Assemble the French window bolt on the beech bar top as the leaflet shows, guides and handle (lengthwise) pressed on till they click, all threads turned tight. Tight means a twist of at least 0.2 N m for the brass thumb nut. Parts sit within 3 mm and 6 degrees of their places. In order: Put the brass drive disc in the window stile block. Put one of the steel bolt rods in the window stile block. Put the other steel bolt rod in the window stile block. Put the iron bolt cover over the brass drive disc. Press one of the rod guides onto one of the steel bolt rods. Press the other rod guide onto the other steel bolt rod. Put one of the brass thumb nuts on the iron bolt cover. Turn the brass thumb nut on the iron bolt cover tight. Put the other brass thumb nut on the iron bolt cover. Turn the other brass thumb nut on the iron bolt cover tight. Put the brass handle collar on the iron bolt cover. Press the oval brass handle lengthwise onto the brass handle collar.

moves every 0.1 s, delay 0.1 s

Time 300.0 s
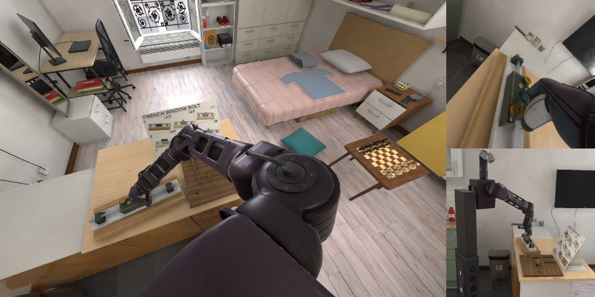C555 R407674301500600500400500502008t511524604i513554605m505537558r492534552l483533547e480587316 E452555

R500499499500539500500r500500498l500500498
R500499500500539500500
R501499500501527501500t511531486m500500498r500500498l500501498
hold
R502499501501503500500t517531486i505470484m500500498r500501498
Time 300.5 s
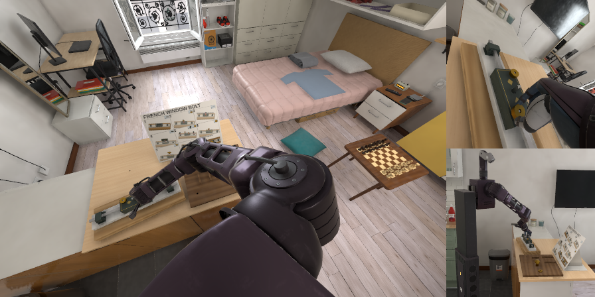C555 R407673301499600500412500548007t503525603i515553605m505537555r492534549l482533544e484596312 E452555

hold
Rt519532485m500501499l500501499
hold
R502499501500510500500m500501499r500501499
R502499501500526500500
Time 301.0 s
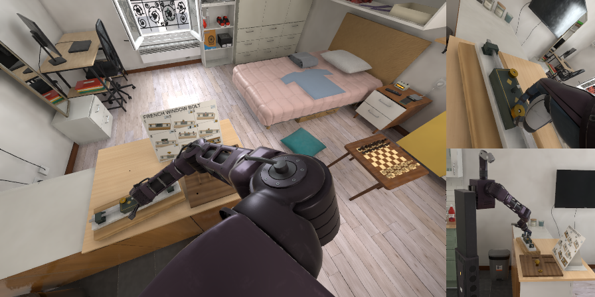C555 R407673301499600499414500551008t505524603i514553605m505538553r492535548l482534543e483596311 E452555

R502499500500531499500t519533484l500501500e490508482
R502499500501521499500
hold
Rt521533483r499501499
hold
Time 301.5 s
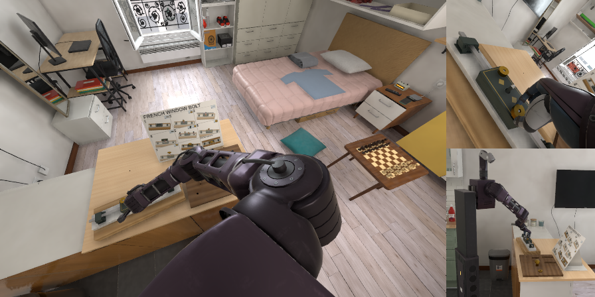C555 R407673301499600500431500573008t505524603i515553605m505538552r492536547l482535543e481599306 E452555

R501499499500500500500
hold
hold
hold
R501499499500500500500
hold
